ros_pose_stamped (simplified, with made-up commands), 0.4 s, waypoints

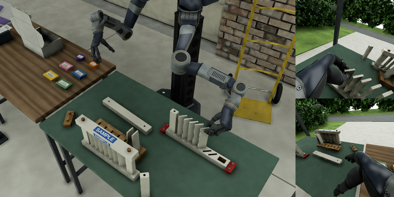R 482 -21 183, -22 60 -77, 94 34 0, 96, tips 15 -12 123, 21 106 124, 4 106 125, -13 107 122, -28 104 102. L 372 696 138, 68 -34 -65, -47 -88 -3, 2, tips 15 -37 124, 24 -54 125, 6 -54 125, -10 -42 56, -22 -42 51. Base. Camera 1039 1205 1109, -41 -60 -69, -82 58 -2
right_pose: {position: {x: 0.4822, y: -0.0214, z: 0.1834}, orientation: {x: -0.539, y: -0.769, z: -0.195, w: 0.281}}
right_gripper: {position: 0.0960}
right_thumb: {thumb_x: 0.0149, thumb_y: -0.0120, thumb_z: 0.1231}
right_index: {index_x: 0.0211, index_y: 0.1056, index_z: 0.1242}
right_middle: {middle_x: 0.0039, middle_y: 0.1063, middle_z: 0.1253}
right_ring: {ring_x: -0.0125, ring_y: 0.1067, ring_z: 0.1216}
right_little: {little_x: -0.0281, little_y: 0.1044, little_z: 0.1022}
left_pose: {position: {x: 0.3719, y: 0.6958, z: 0.1380}, orientation: {x: 0.880, y: -0.227, z: 0.408, w: 0.087}}
left_gripper: {position: 0.0023}
left_thumb: {thumb_x: 0.0151, thumb_y: -0.0368, thumb_z: 0.1242}
left_index: {index_x: 0.0243, index_y: -0.0540, index_z: 0.1250}
left_middle: {middle_x: 0.0062, middle_y: -0.0541, middle_z: 0.1250}
left_ring: {ring_x: -0.0104, ring_y: -0.0423, ring_z: 0.0560}
left_little: {little_x: -0.0218, little_y: -0.0416, little_z: 0.0506}
base: {forward: 0.0000, left: 0.0000, turn_left: 0.000}

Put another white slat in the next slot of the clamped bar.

right_pose: {position: {x: 0.4822, y: -0.0211, z: 0.1834}, orientation: {x: -0.539, y: -0.770, z: -0.197, w: 0.280}}
left_pose: {position: {x: 0.3721, y: 0.6957, z: 0.1378}, orientation: {x: 0.880, y: -0.227, z: 0.408, w: 0.087}}
left_gripper: {position: 0.0088}
left_thumb: {thumb_x: 0.0150, thumb_y: -0.0339, thumb_z: 0.1244}
left_index: {index_x: 0.0248, index_y: -0.0569, index_z: 0.1253}
left_middle: {middle_x: 0.0065, middle_y: -0.0570, middle_z: 0.1252}
left_ring: {ring_x: -0.0106, ring_y: -0.0425, ring_z: 0.0558}
left_little: {little_x: -0.0211, little_y: -0.0408, little_z: 0.0513}
base: {forward: -0.0002, left: 0.0000, turn_left: 0.000}
